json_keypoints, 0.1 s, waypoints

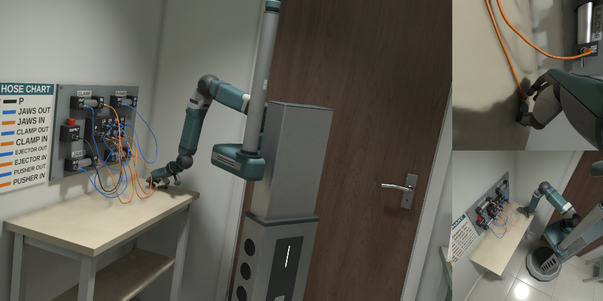R 615 142 3, 48 -32 -82, 63 77 7, 12, tips 17 28 107, 17 65 108, 6 43 74. Base. Camera -1251 1144 602, 79 -58 -18, -56 -81 15
{"arm": {"points": [557.7, 179.7, 101.2, 604.9, 129.6, 1.6, 624.9, 154.1, 3.8], "thumb": [17.2, 27.8, 106.6], "index": [17.4, 65.5, 107.9], "middle": [6.4, 43.3, 74.0]}, "base": [0.0, 0.0, 0.000]}

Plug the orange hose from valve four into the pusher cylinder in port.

{"arm": {"points": [557.5, 185.4, 99.0, 610.0, 134.9, 2.3, 629.2, 160.4, 4.7], "thumb": [17.1, 27.7, 107.1], "index": [17.0, 65.8, 107.8], "middle": [6.4, 43.6, 73.6]}, "base": [0.9, 0.0, 0.000]}
